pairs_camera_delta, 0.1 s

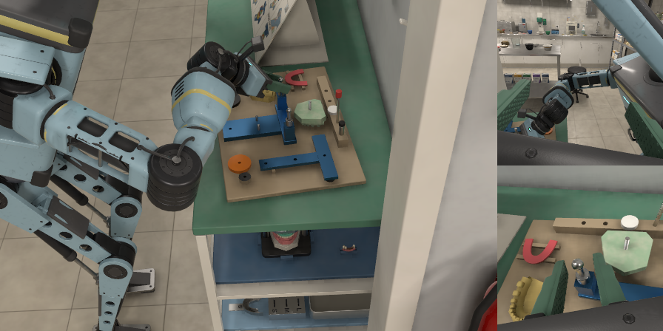R 74 -189 1458, 77 13 63, 44 61 -66, 30. L -146 -582 1369, -11 75 -65, -96 8 26, 110. Camera 990, -6 -71 -70

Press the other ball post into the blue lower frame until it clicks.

R: rotation rx=+0.0 ry=-0.1 rz=+0.0 | L: position x=+0 y=+0 z=+0
